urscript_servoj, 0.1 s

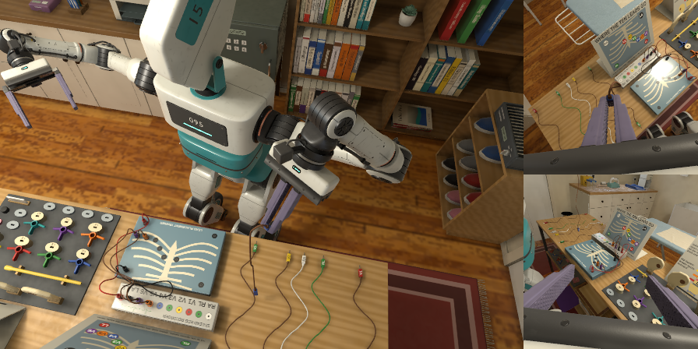R joints 138 115 -100 98 -42 100 -55, 309 -431 353, 42 79 -44, 88 -47 0, 128. L joints 157 68 -99 98 -64 110 21, 373 354 510, 48 -14 -87, -28 -96 0, 11. Torso joints 319. Base. Camera 639 459 1145, -48 -24 -84, -47 88 2
servoj([2.4148, 2.0080, -1.7504, 1.7074, -0.7399, 1.7404, -0.9531]) # right
rq_move(0) # right
servoj([2.7489, 1.1856, -1.7277, 1.7063, -1.1151, 1.9198, 0.3725]) # left
rq_move(234) # left
set_torso([0.319])
set_base([0.000, 0.000, 0.0000])

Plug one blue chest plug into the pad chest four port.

rq_move(255) # left
set_base([0.000, 0.000, -0.0003])
